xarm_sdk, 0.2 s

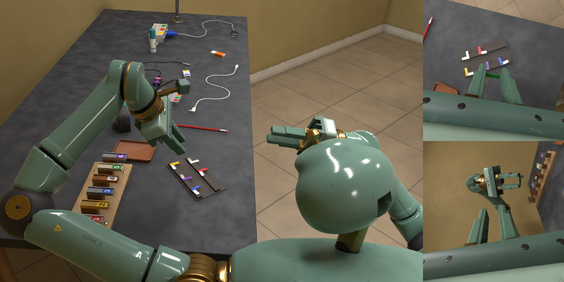R 532 101 184, -12 98 18, 26 20 -94, 18. L 525 311 146, 27 -45 -85, -96 -13 -24, 24. Camera -227 207 685, 82 3 -57, 7 -100 4
right.set_servo_cartesian([532.0, 101.4, 184.2, -79.3, -16.3, 4.1])
right.set_gripper_position(140)
left.set_servo_cartesian([525.2, 311.1, 146.2, -164.4, -27.9, -89.7])
left.set_gripper_position(186)

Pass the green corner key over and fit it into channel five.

right.set_servo_cartesian([532.2, 101.3, 184.2, -79.3, -16.3, 4.1])
left.set_servo_cartesian([528.1, 326.1, 132.9, -168.1, -19.2, -88.6])
left.set_gripper_position(125)
